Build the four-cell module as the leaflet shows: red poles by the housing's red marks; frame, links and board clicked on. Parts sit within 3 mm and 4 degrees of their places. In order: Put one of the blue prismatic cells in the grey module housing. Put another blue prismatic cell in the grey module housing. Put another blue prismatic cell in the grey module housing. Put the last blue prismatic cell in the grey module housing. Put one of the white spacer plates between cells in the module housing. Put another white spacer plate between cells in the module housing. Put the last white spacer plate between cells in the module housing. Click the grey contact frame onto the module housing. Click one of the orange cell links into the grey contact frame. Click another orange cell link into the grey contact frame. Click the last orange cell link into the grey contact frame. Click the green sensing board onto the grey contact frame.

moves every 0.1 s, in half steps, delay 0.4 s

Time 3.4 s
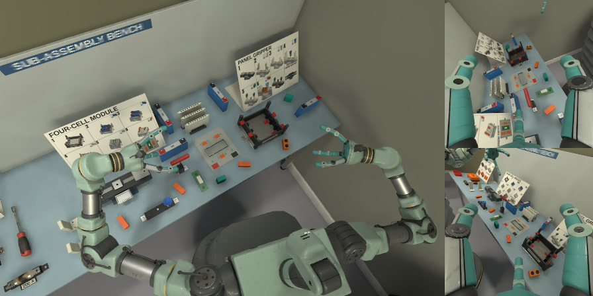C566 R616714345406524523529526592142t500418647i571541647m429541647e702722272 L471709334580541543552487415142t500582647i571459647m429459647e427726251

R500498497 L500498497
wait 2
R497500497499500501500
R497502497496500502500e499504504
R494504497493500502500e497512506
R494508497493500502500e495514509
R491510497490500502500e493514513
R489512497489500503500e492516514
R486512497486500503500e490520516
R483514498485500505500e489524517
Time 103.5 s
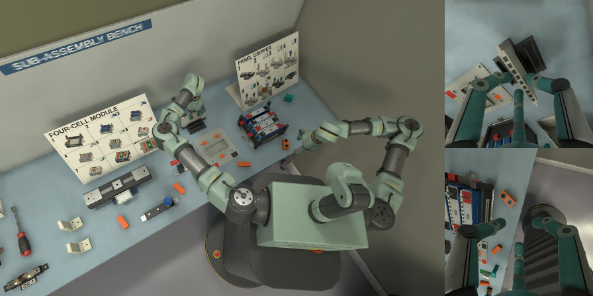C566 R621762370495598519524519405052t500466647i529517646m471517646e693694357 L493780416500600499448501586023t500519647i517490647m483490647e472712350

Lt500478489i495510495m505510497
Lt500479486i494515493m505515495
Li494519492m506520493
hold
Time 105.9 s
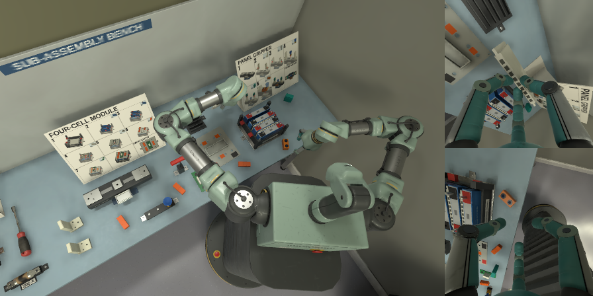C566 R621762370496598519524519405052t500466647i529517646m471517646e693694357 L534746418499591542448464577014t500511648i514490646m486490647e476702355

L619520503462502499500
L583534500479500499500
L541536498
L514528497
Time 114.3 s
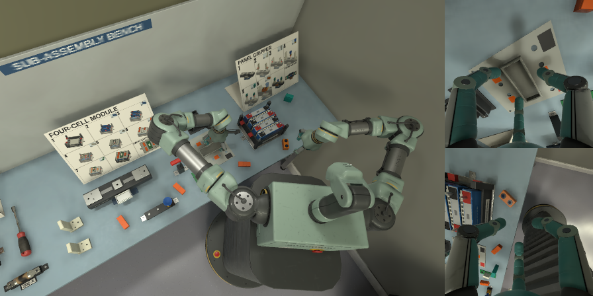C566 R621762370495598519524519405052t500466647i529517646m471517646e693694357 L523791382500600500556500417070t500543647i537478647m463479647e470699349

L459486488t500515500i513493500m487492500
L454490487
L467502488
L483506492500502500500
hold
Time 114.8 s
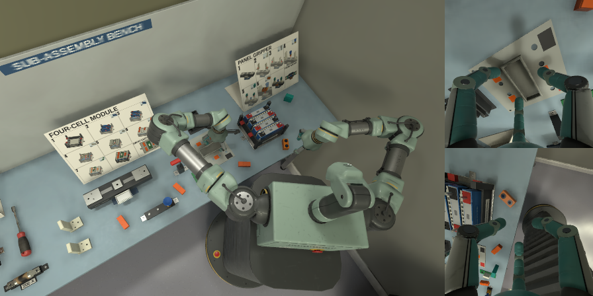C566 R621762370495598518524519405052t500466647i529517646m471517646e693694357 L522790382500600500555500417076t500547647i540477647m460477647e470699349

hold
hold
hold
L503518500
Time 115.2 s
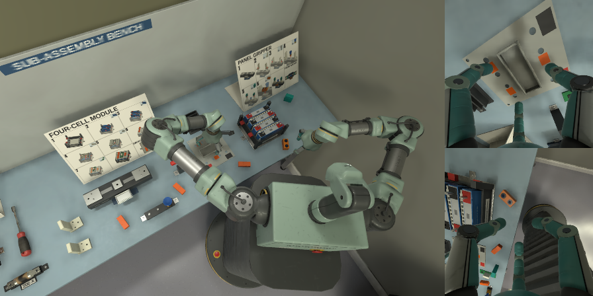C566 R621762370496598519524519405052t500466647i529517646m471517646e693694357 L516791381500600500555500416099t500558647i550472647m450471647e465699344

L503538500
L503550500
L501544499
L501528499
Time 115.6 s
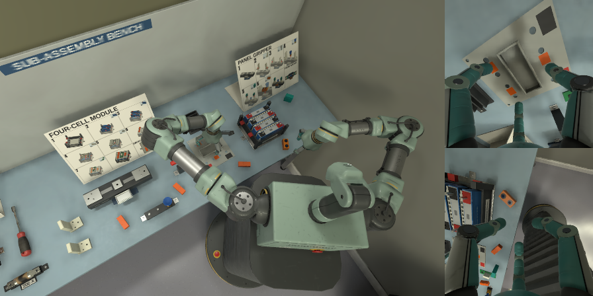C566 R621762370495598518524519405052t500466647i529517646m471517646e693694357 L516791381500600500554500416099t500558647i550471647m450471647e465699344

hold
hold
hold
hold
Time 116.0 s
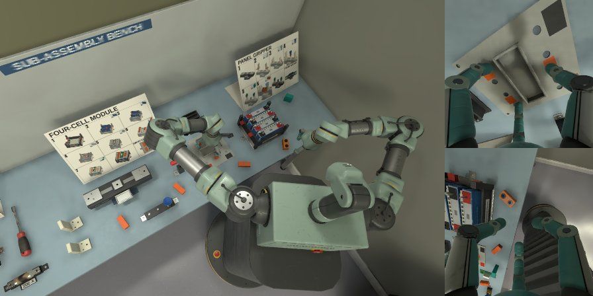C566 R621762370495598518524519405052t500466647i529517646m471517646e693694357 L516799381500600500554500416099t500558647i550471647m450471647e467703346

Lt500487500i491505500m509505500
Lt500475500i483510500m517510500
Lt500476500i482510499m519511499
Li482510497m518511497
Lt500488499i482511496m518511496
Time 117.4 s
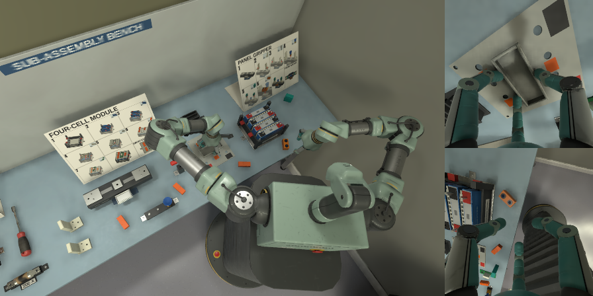C566 R621762370495598519524519405052t500466647i529517646m471517646e693694357 L516800381500600500554500416058t500538648i530479646m470479646e467704346

L554378521501470501500t500472490m492513499e526440528
L574372529500458500500t500469488i507513499m494514498e541436542
L594376540499444501500
L606384546499432501500
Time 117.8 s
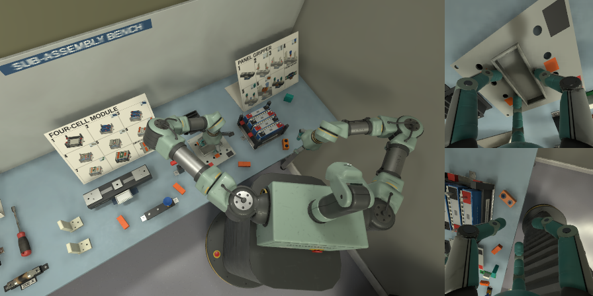C566 R621762370496598518524519405052t500466647i529517646m471517646e693694357 L518791382500600500558500419061t500537648i532477647m468478647e466699346

L616398550500420500500
L621410550500412500500
L626424551500406500500
L628436551500404500500
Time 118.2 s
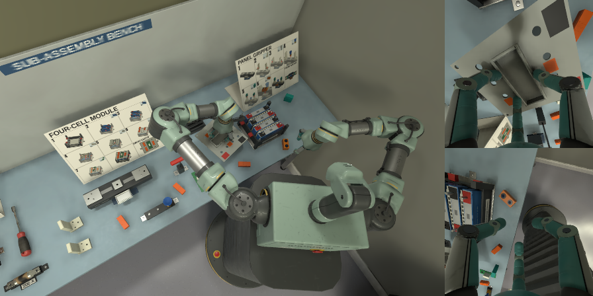C566 R621762370496598519524519405052t500466647i529517646m471517646e693693357 L530772387500600500576500436061t500536647i533477647m467477647e472691351

L633454555500404500500
L637472556500408500500
L634504556500416500500
L627532552503428500500
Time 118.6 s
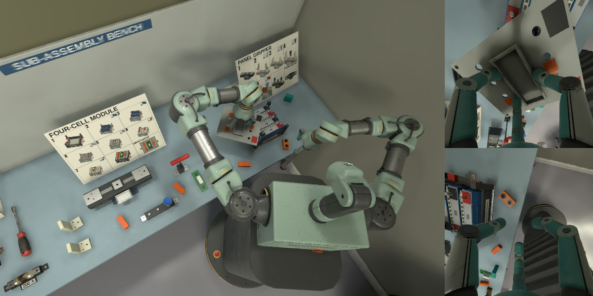C566 R621762370496598518524519405052t500466647i529517646m471517646e693694357 L550758396499600499598501483061t500536647i533476647m467477647e487685363

L593558539503450500500
L557566521503470500500
L521556509503486500500
L504536501
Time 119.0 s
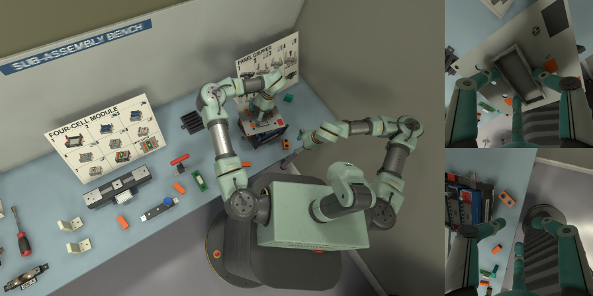C566 R621762370495598519524519405052t500466647i529517646m471517646e693693357 L574755407499600498594501535061t500536647i533476647m467477647e510685373

L499516499
L497506497501500499500
hold
hold
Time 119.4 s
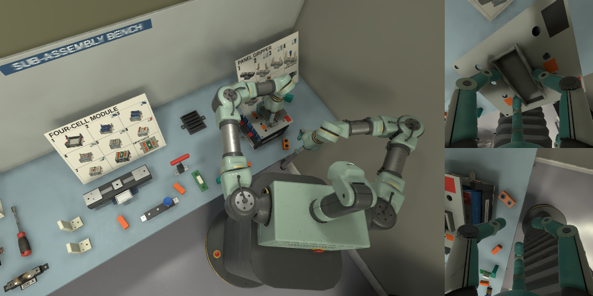C566 R621762370495598518524519405052t500466647i529517646m471517646e693693357 L584765411499600499585501552061t500536647i533476647m467477647e524693376

hold
hold
hold
L497496497
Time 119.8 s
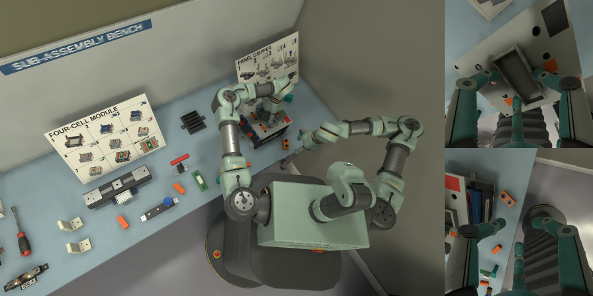C566 R621762370495598519524519405052t500466647i529517646m471517646e693693357 L584767411499600500585501552061t500536647i533476647m467477647e524695377

L496496496
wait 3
L494500497497500503500
L493504496497502506500
L494510497497502506500
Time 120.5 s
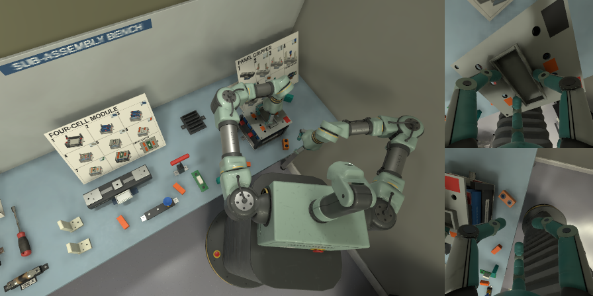C566 R621762370495598518524519405052t500466647i529517646m471517646e693693357 L583767411499600500585501552061t500536647i533476647m467477647e523695376

L497512497
L497514497
L497514497
L497518497
L498520496
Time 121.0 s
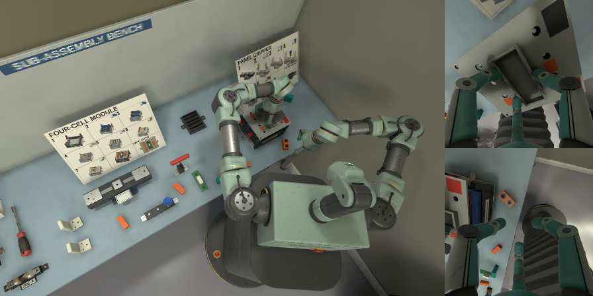C566 R621762370495598518524519405052t500466647i529517646m471517646e693693357 L583768411497600498585503552061t500536647i533476647m467477647e524695377

L500520497
L500518497
hold
Lt500496499i500507500m500507500
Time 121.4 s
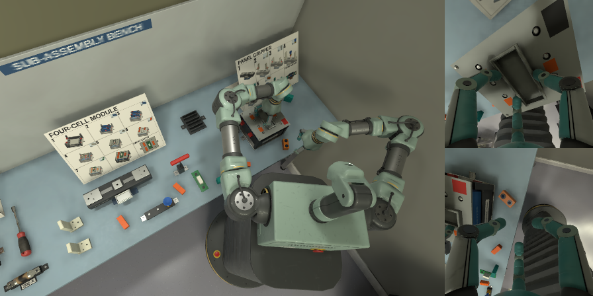C566 R621762370495598518524519405052t500466647i529517646m471517646e693693357 L582771411497600498586504552061t500536647i533476647m467477647e525697377

Lt500493499i500512500m500512500
Lt500490499i500517500m500516500
Lt500486498i499518499m501518499
R499500501500502500500 Lt500487498i496510499m503510499
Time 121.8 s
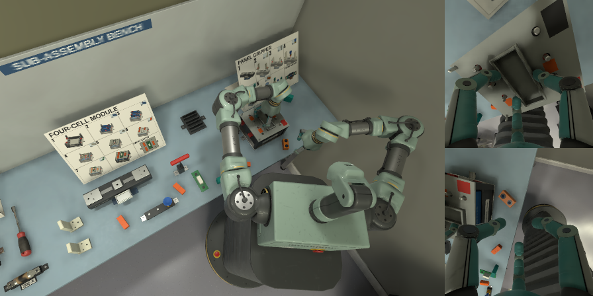C566 R621762370495598519524519405052t500466647i529517646m471517646e693693357 L583774411497600498586504552061t500535647i533476646m467476646e525699377

R486500514500510503500 L501502499t500495499i500503499m500503499
R474504527499520504500 L501496499t500500499i501498499m499498499
R459512522496544510500 L501486499t500501499i503498499m498498499
R449522507495566514500 L497470497t500503499i504498500m496498500
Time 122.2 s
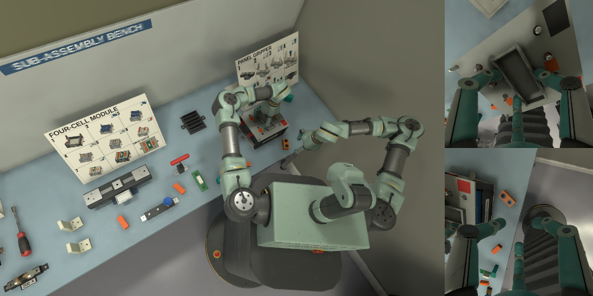C566 R621762370495598519524519405052t500466647i529517646m471517646e693694357 L582774411497600498586503552061t500538648i532478647m468478647e525699377

R446530487496584518500 L484442493504500498500t500504500i505498500m495498500
R449534476495592520500 L466422489511500497500t500512500i511496500m489496500
R453530471495588520500 L435416482528500494500t500514500i512497500m488497500
R457528473495580517500 L409424477545500491500
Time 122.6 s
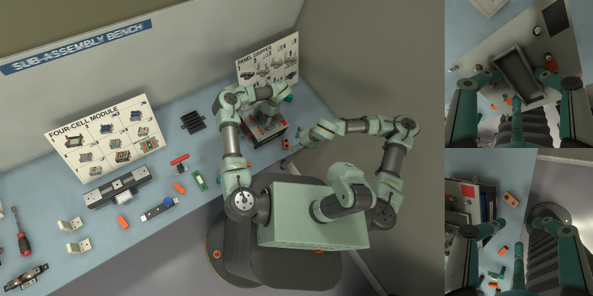C566 R617763373495598518513518403052t500466647i529517646m471517646e689696359 L582774411497600498586504552064t500539647i532475647m468476647e525698377

R465522470495566514500 L383432471553500488500i505500500m495500500
R475514462496550510500 L364440469555500489500
R486508462496534507500 L351446468542500496500
R494502472 L344454467521500507500
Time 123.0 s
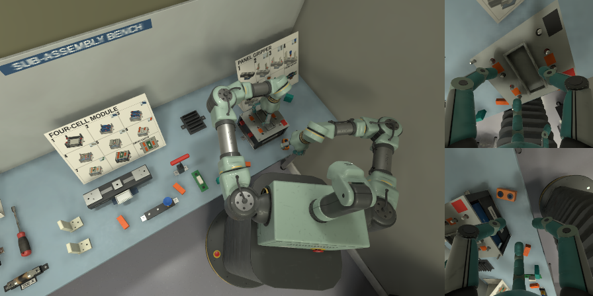C566 R609769371493598518461514409052t500466647i529517646m471517646e682707362 L578763410498600505586499552083t500549647i542473647m459473647e517691375

L344460469503498514500
L342470471496496518500
L357478473499496516500
L384486477503498511500
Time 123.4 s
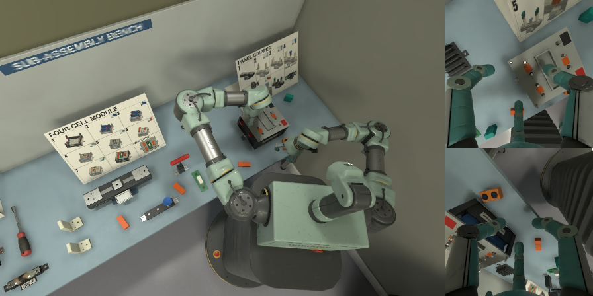C566 R604772365492598517433508426052t500466647i529517646m471517646e678715363 L555752407504593535585478548092t500554647i546473647m454473647e488685363

L420492482506498506500
L459496488
L486496495501500501500
hold
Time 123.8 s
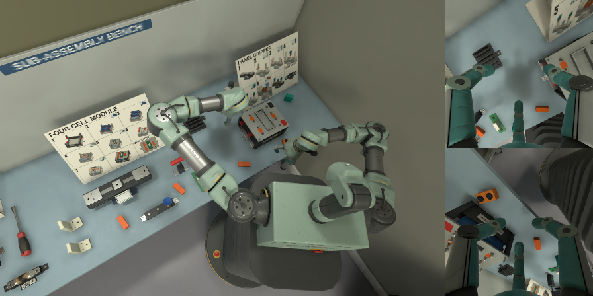C566 R603772364492598517431507428052t500466647i529517646m471517646e677716363 L528747402496593537586484549092t500554647i546473647m454473647e469682347

hold
hold
hold
hold
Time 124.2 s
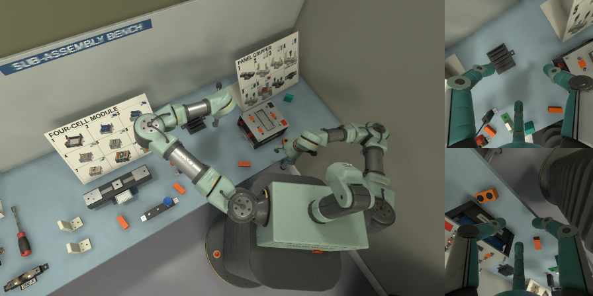C566 R603772364492598517431507428052t500466647i529517646m471517646e678716362 L517746400494592540586484549092t500554647i546473647m454473647e463684339

L503496497
hold
hold
B500501502
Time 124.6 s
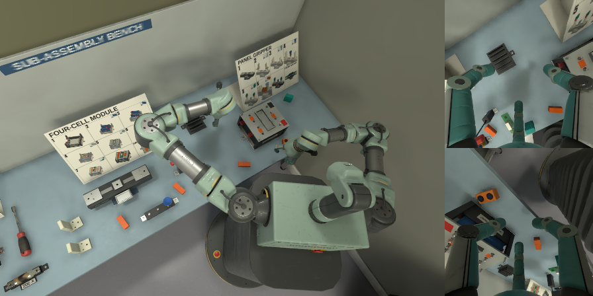C566 R604772364492598517431507428052t500466647i529517646m471517646e678716363 L518746400494592539586485549092t500554647i546473647m454473647e463683339

B499505508
B497510518
B494516529
B492522539
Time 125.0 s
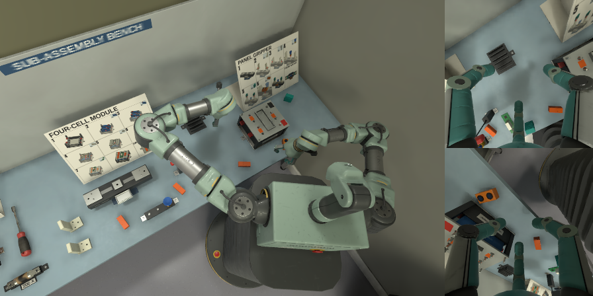C566 R603772364492598517431507428052t500466647i529517646m471517646e678716362 L518746400494592539586485549092t500554647i546473647m454473647e463683339

L493498493 B491528548
B490532557
B488536564
B486539570
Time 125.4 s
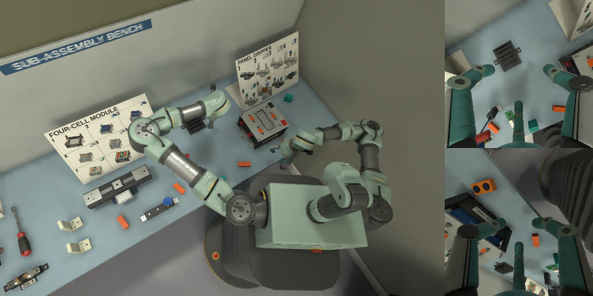C566 R596773364491598516434506425052t500466647i529517646m471517646e669716366 L509746396491592539584486553092t500554647i546473647m454473647e456683332

B484542575
B483544579
B483545581
B483545582
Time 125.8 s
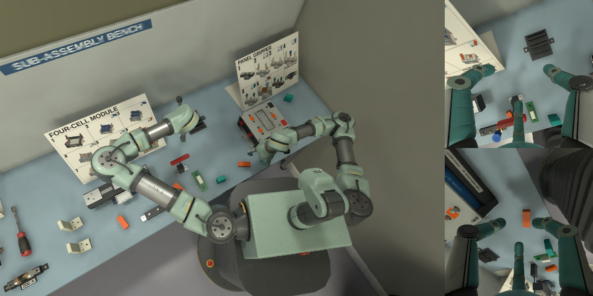C566 R563772358488598514449506414052t500466647i529517646m471517646e630716375 L471746374485592537572485568092t500554647i546473647m454473647e429683296

B483545582
B484544580
B485542576
B486540572
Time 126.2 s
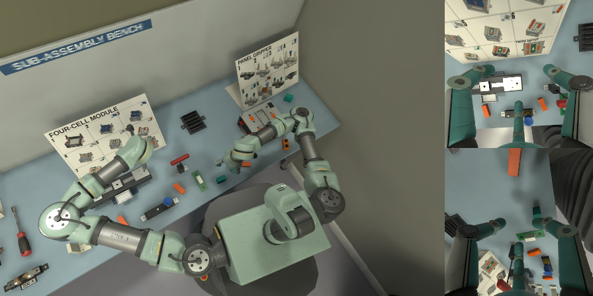C566 R530772345486598512468507406052t500466647i529517646m471517646e597716376 L436746342478592533557485581092t500554647i546473647m454473647e413683262

B487537566
B488533559
B490528551
B492523542
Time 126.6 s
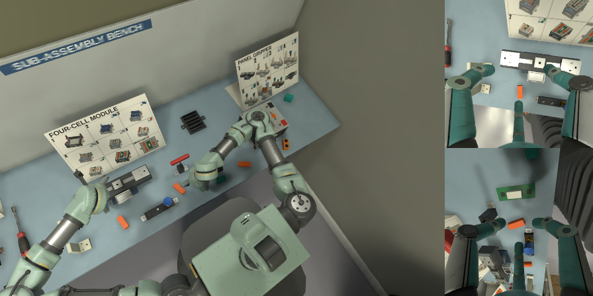C566 R495772323483598508491507401052t500466647i529517646m471517646e554716368 L405746297471592527537485592092t500554647i546473647m454473647e401683215

R504498504 B494518532
B496513521
B498506511
L503498503
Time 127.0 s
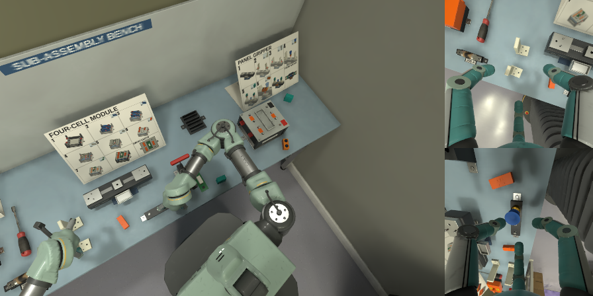C566 R473772300482598505509507401052t500466647i529517646m471517646e524716356 L390746259466592521520485597092t500554647i546473647m454473647e400683178

hold
hold
hold
hold
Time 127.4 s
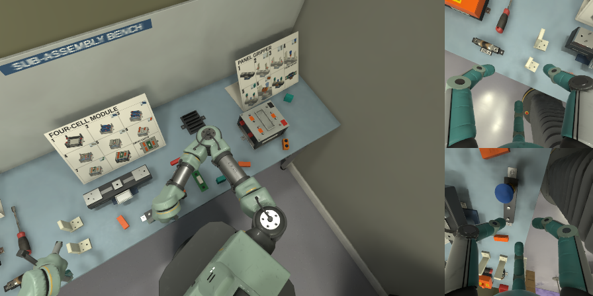C566 R466772291482598504516507401052t500466647i529517646m471517646e512716350 L385746244465592519513485598092t500554647i546473647m454473647e401683164

R477498492497510500500
R450500491496522502500 L503496500
R416504486490546510500
R394510484486564517500e451520459
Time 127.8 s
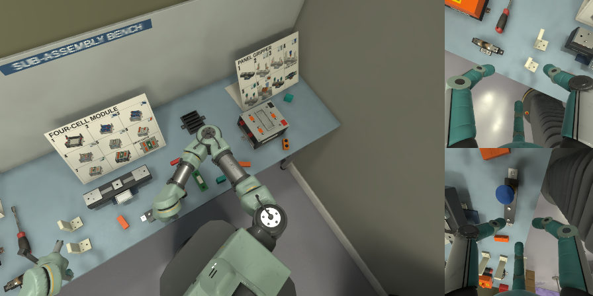C566 R466772292482598504516506401052t500466647i529517646m471517646e512716349 L386746245465592519513485598092t500554647i546473647m454473647e401683164

R381514480482580516500e442512453
R378518480480586509500e436516442
R384524480480582492500e428524425
R391532481481576476500
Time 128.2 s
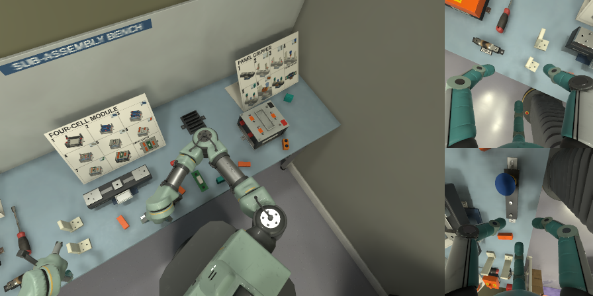C566 R459773290481598504504504400052t500466647i529517646m471517646e508718346 L386746244465592519513485598092t500554647i546473647m454473647e401683164

R402546484485564469500
R412562485489554468500
R433564489494538475500
R462554494497522486500
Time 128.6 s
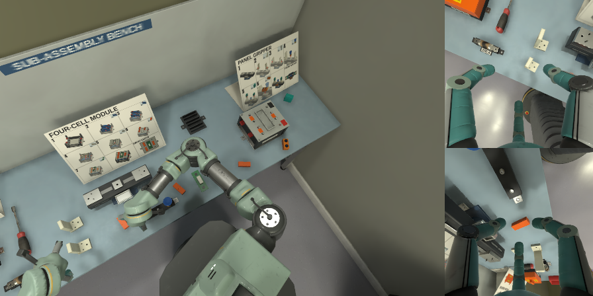C566 R438776287478598504457494410052t500466647i529517646m471517646e497721337 L386746244465592519513485598092t500554647i546473647m454473647e401683164

R487536499500510494500
R501518501
hold
hold
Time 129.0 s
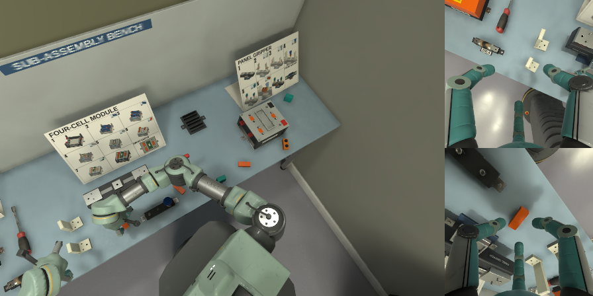C566 R422786284498600500428499430052t500466647i529517646m471517646e484724319 L385746244465592519513485598092t500554647i546473647m454473647e401683164

hold
hold
R504518501500500503500
R506538503
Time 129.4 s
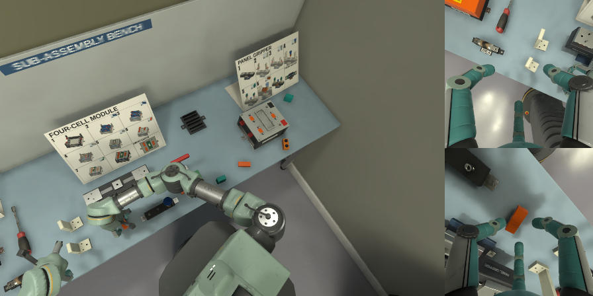C566 R420791284501600500425501434052t500466647i529517646m471517646e483727315 L386746245465592519513485598092t500554647i546473647m454473647e401683164

R507550504e503520491
R504544504
R501528501
hold
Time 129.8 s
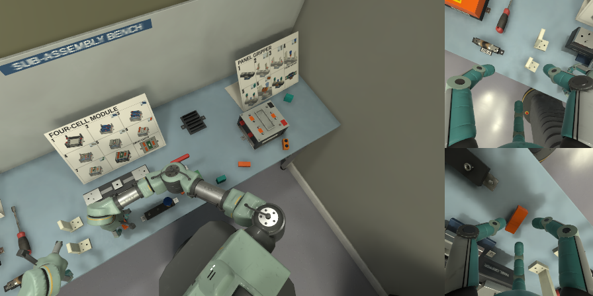C566 R420792284500600500425500434052t500466647i529517646m471517646e483727315 L386746244465592519513485598092t500554647i546473647m454473647e401683164

hold
hold
hold
R504496501t500515501i490494500m509494500
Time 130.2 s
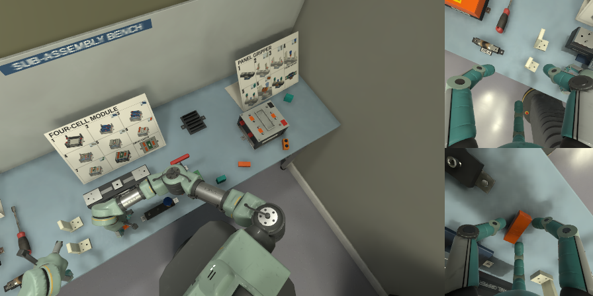C566 R420800284500600500425500434052t500466647i529517646m471517646e484730314 L386746245465592519513485598092t500554647i546473647m454473647e401683164

hold
Rt500516500
Rt500511498i495497500m505497500
Rt500517496i494495499m507495500
Rt500521493i492492498m510492499
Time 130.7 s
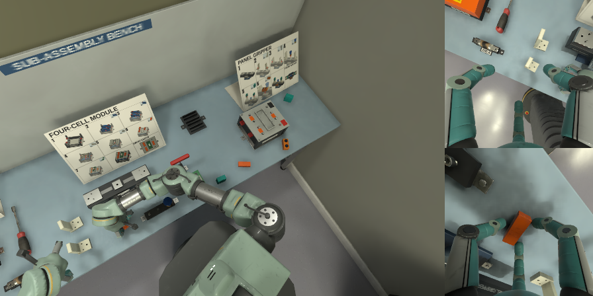C566 R420800284500600500425500434049t500468647i528517647m472517646e484731314 L386746244465592519513485598092t500554647i546473647m454473647e401683164

Rt500524490i490488496m511489497
Rt500526486i488484493m513485494
Rt500526484i489481492m512482492
Ri489478491m510479492
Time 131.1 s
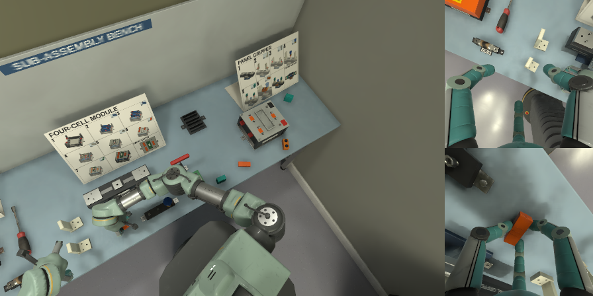C566 R420800284500600500425500434034t500479649i522515648m477515648e484731314 L386746244465592519513485598092t500554647i546473647m454473647e401683164

hold
hold
hold
R506482500
R506462500
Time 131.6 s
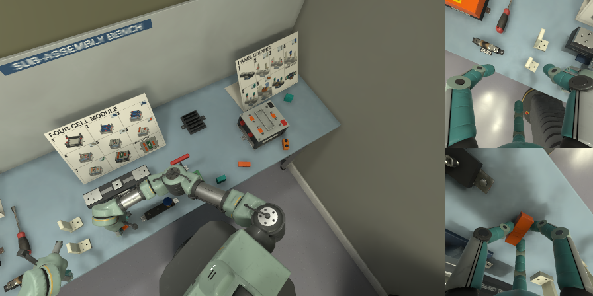C566 R420800284499600500425500434031t500482648i521516648m479516649e484731314 L386746244465592519513485598092t500554647i546473647m454473647e401683164

R506424503500500503500
R512394511502500507500
R528374538502498518500
R547372564505498532500
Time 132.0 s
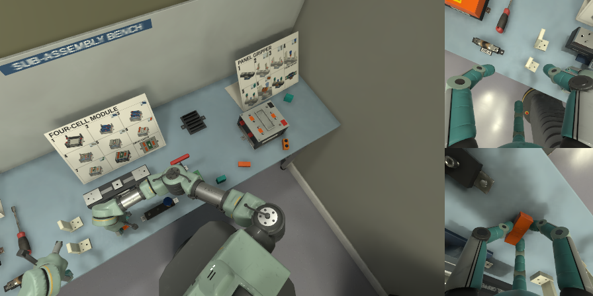C566 R420799284500600500425500434031t500481648i521514648m479515648e484730314 L386746244465592519513485598092t500554647i546473647m454473647e401683164

R566382591509498545500
R579394606514498552500
R585408614518498545500
R586418618521498533500
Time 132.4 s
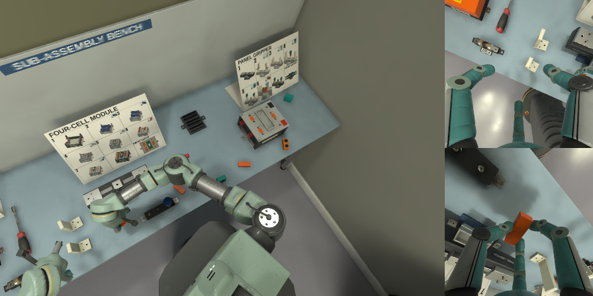C566 R422782287493600501426495433031t500481648i521514648m479515648e485722322 L385746244465592519513485598092t500554647i546473647m454473647e401683164

R585426620520498517500
R585434623517498502500
R586440627515498493500
R586446630514498491500
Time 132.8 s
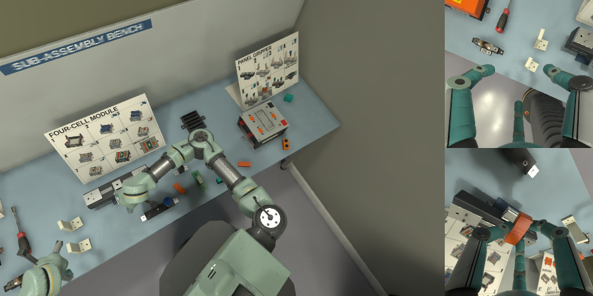C566 R434764306465593509430481431031t500481648i521514648m479515648e505715345 L386746245465592519513485598092t500554647i546473647m454473647e401683164

R588452634515498490500
R591460634515500490500
R591466634515500490500
R591472634515500490500e608468517
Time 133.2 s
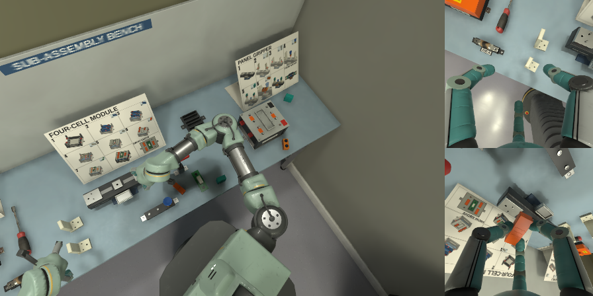C566 R448753328463591519431486429031t500481648i521514648m479515648e524707357 L386746244465592519513485598092t500554647i546473647m454473647e401683164

R589478635514498488500e603474508
R591484637512498487500e595478502
R591494637505498483500
R589502635497500477500
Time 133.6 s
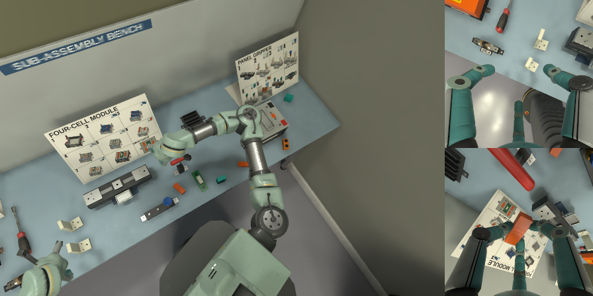C566 R464747351468591526431497427031t500481648i521514648m479515648e545700363 L386746245465592519513485598092t500554647i546473647m454473647e401683164

R582510631481498471500
R575518621467498465500
R568530612460498467500
R562546600461498474500
